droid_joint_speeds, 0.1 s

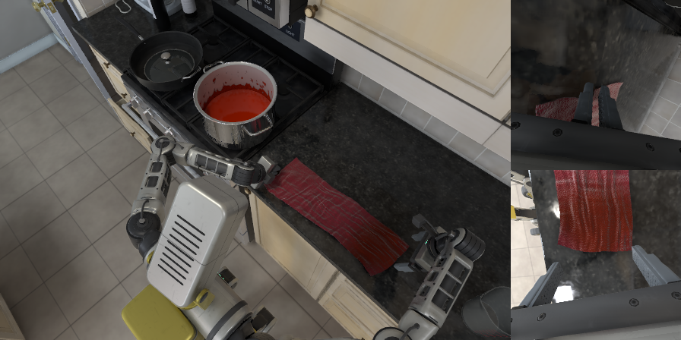R joints 109 46 -103 53 -62 98 -86, 539 -346 1033, -3 30 -95, 100 9 0, 99. L joints 79 46 -81 120 42 -80 160, 518 154 945, 70 -2 -72, 71 -7 70, 10. Torso joints 358. Camera 68 -254 1996, 33 38 -86, 70 -71 -5

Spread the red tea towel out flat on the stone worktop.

[0.00, 0.00, 0.00, 0.00, 0.00, 0.00, 0.00, 0.10, 0.00, 0.00, 0.00, 0.03, -0.01, -0.03, 0.02, 0.84, 0.000]
